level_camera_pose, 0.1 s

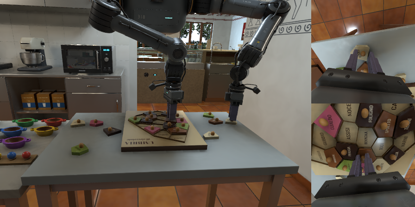R 77 296 788, 0 100 0, -28 0 96, 14. L 374 314 854, 0 100 0, -25 0 -97, 33. Base. Camera 349, 1 29 96, 100 -3 0
R519574447500600500472500596014 L594578463500600500475500403033 B500500500

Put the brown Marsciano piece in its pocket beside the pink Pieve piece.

R519575447500600500472500596033 L594580464500600499476499403011
